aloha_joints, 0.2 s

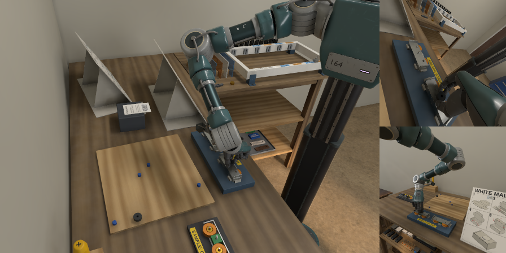R joints 61 50 -102 102 92 -86 -132, 310 -202 64, -1 -1 -100, -100 -8 1, 17, tips 15 31 124, 24 63 125, 6 64 125, -10 40 60, -21 40 54. Torso joints 883. Base. Camera 967 119 754, -63 -49 -60, -64 77 4
[1.072, 0.865, -1.787, 1.781, 1.613, -1.496, -2.296, 0.18, 0.015, 0.031, 0.124, 0.024, 0.063, 0.125, 0.006, 0.064, 0.125, -0.010, 0.040, 0.060, -0.021, 0.040, 0.054, 0.883, 0.000, 0.000, 0.000]

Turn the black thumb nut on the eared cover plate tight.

[1.009, 0.988, -1.714, 1.767, 1.765, -1.288, -2.044, 0.02, 0.017, 0.047, 0.119, 0.022, 0.055, 0.122, 0.006, 0.057, 0.122, -0.010, 0.041, 0.057, -0.021, 0.040, 0.053, 0.884, 0.000, 0.000, 0.000]
